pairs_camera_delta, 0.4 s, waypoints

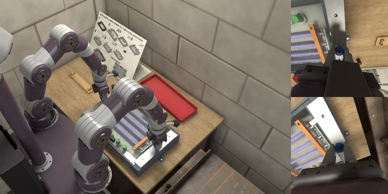R 52 220 1332, 1 66 75, 45 67 -59, 27. L -223 8 1520, 0 66 75, -46 -67 59, 27. Base. Camera 1241, -1 -66 -75

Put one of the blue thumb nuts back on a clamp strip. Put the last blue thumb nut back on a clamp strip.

R: position x=+0 y=+8 z=+8 rotation rx=+0.3 ry=+0.3 rz=+0.3 grip=-9 | L: position x=+0 y=+9 z=+10 rotation rx=+0.3 ry=+1.0 rz=+0.5 grip=-9 | base forward=+0 left=+0 turn_left=+0.0
